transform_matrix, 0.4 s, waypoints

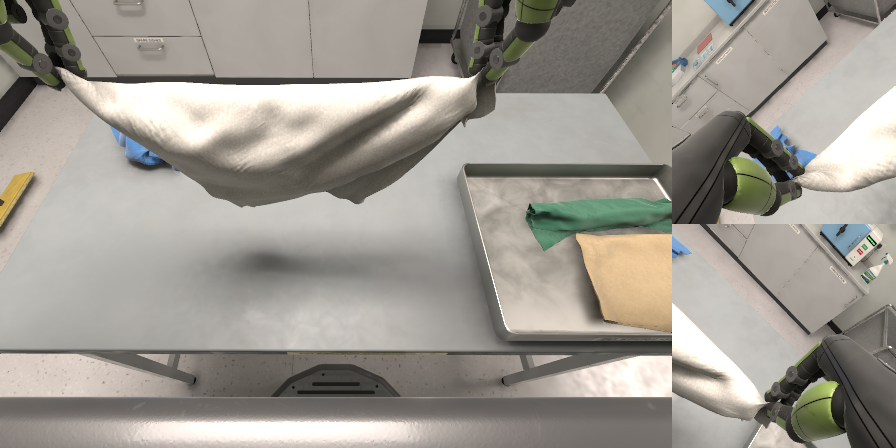R 371 -139 1153, 1 1 -100, 98 21 1, 0, tips 17 37 124, 25 47 125, 6 46 124, -10 43 56, -22 42 51. L 371 255 1149, 0 0 -100, -99 15 0, 0, tips 15 -35 126, 27 -49 125, 6 -50 127, -10 -43 56, -22 -41 51. Base. Head 0 58. Camera 90 1 1325, 53 0 -85, 0 -100 0
right matrix: -0.205 0.979 0.005 0.371 0.979 0.205 0.009 -0.139 0.008 0.007 -1.000 1.153; gripper: 0.000; thumb: 0.017 0.037 0.124; index: 0.025 0.047 0.125; middle: 0.006 0.046 0.124; ring: -0.010 0.043 0.056; little: -0.022 0.042 0.051
left matrix: -0.146 -0.989 0.003 0.371 -0.989 0.146 -0.001 0.255 0.000 -0.003 -1.000 1.149; gripper: 0.000; thumb: 0.015 -0.035 0.126; index: 0.027 -0.049 0.125; middle: 0.006 -0.050 0.127; ring: -0.010 -0.043 0.056; little: -0.022 -0.041 0.051
base: 0.000 0.000 0.000
head: 0.000 1.013

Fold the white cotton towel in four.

right matrix: -0.205 0.979 0.006 0.360 0.979 0.205 0.009 -0.151 0.008 0.007 -1.000 1.137; thumb: 0.019 0.065 0.112; index: 0.018 0.034 0.118; middle: 0.004 0.035 0.117; ring: -0.010 0.044 0.056
left matrix: -0.146 -0.989 0.003 0.361 -0.989 0.146 -0.001 0.242 0.000 -0.003 -1.000 1.134; thumb: 0.019 -0.069 0.111; index: 0.020 -0.035 0.119; middle: 0.005 -0.033 0.117; ring: -0.010 -0.044 0.055
